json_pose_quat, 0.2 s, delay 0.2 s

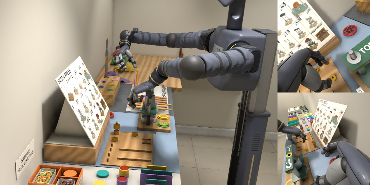R 502 -244 1057, -42 53 -73, 78 62 0, 62, tips 14 8 124, 24 85 125, 6 85 125, -10 40 66, -22 39 60. L 475 55 946, 0 0 -100, -96 27 0, 43, tips 15 -19 124, 24 -76 125, 6 -78 124, -10 -40 65, -21 -39 59. Base. Camera 717 1595 1521, -14 -94 -31, -99 13 6
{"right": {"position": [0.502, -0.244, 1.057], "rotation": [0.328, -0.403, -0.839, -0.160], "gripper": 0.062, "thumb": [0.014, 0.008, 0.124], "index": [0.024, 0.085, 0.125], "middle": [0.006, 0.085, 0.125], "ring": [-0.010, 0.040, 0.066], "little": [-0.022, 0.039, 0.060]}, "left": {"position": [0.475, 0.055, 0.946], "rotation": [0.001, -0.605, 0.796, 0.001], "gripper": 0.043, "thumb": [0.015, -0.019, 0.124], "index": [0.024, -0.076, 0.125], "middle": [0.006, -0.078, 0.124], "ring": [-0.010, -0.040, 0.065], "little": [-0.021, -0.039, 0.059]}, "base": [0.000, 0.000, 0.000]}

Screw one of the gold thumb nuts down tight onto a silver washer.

{"right": {"position": [0.502, -0.243, 1.057], "thumb": [0.015, 0.007, 0.124], "little": [-0.021, 0.040, 0.059]}, "left": {"position": [0.496, 0.083, 0.876], "rotation": [0.000, -0.588, 0.809, -0.001], "gripper": 0.034, "thumb": [0.015, -0.023, 0.124], "index": [0.024, -0.073, 0.125], "middle": [0.006, -0.074, 0.125]}}
